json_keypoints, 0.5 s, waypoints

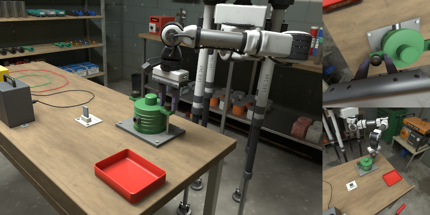R 667 -143 124, 0 0 -100, -38 -93 0, 42. Base. Camera 1417 101 455, -86 -31 -40, -36 93 5
{"arm": {"points": [667.4, -143.0, 244.4, 678.8, -114.1, 124.5, 655.6, -171.1, 124.4]}, "base": [0.0, 0.0, 0.000]}

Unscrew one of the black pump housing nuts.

{"arm": {"points": [668.3, -141.8, 244.6, 698.4, -140.7, 124.5, 636.9, -143.4, 124.8]}, "base": [-0.1, 0.2, 0.000]}
